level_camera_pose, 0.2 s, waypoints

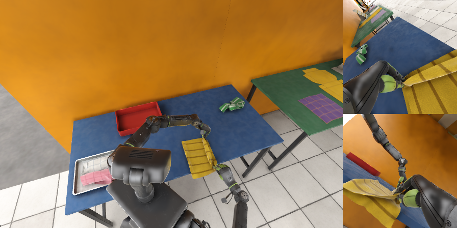R 279 1062 460, -36 58 73, -25 -81 53, 0, tips 15 50 122, 24 56 127, 2 49 126, -12 47 122, -28 49 109. L 232 1062 711, -7 99 -11, -95 -10 -29, 0, tips 13 -44 125, 23 -51 126, 9 -54 128, -13 -47 122, -28 -49 110. Base. Camera 1909, -1 74 67, 100 2 0
R570765365464558573475419553000t500500500i500500500m500500500r500500500l500500500 L558765428493599489405490471000t500500500i500500500m500500500r500500500l500500500 B500500500

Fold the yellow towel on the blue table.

R569768365464558573475419553000t504527484i495476489m503488493r500501500l500501500 L558768428493599489405490471000t507461479i495523488m496515492
